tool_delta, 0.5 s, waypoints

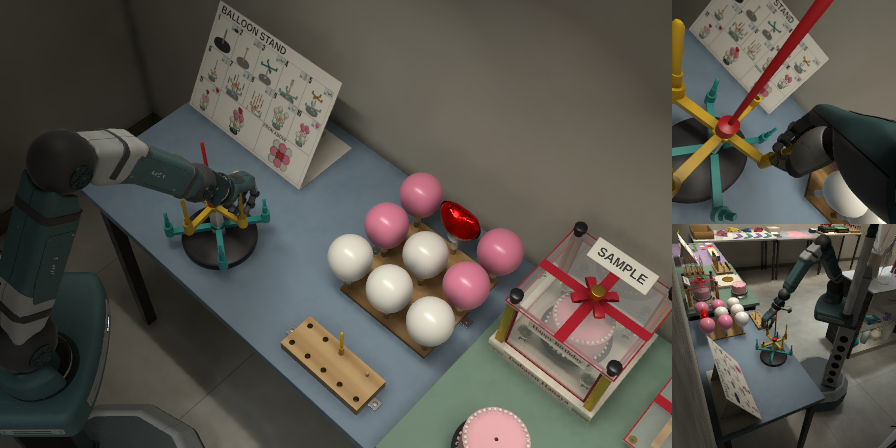R -199 1411 1042, 0 100 -2, 62 2 79, 1, tips 15 38 123, 22 54 125, 4 54 124. Base. Camera 1597, 1 82 58, 100 -1 0

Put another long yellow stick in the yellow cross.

R500500511500500500499t500501500i500499500m500499500
